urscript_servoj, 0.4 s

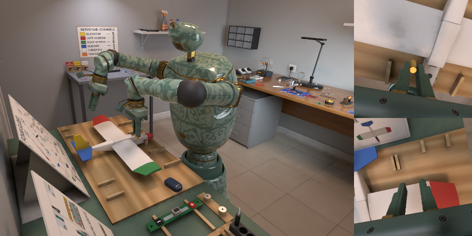R joints 119 41 -92 109 116 -104 101, 567 -167 161, 34 0 -94, 0 -100 0, 24. L joints 120 24 -100 112 132 -98 116, 453 62 102, 0 0 -100, 1 -100 0, 12. Torso joints 197. Base. Camera 860 898 569, -55 -74 -39, -82 58 4
servoj([2.0748, 0.7091, -1.6033, 1.8968, 2.0268, -1.8124, 1.7574]) # right
rq_move(199) # right
servoj([2.1015, 0.4246, -1.7489, 1.9479, 2.2954, -1.7079, 2.0223]) # left
rq_move(226) # left
set_torso([0.197])
set_base([0.000, 0.000, 0.0000])

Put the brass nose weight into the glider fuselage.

servoj([2.0754, 0.7046, -1.6053, 1.8917, 2.0299, -1.8148, 1.7582]) # right
servoj([2.1018, 0.2712, -1.7506, 1.9492, 2.2656, -1.6400, 2.1335]) # left
rq_move(255) # left
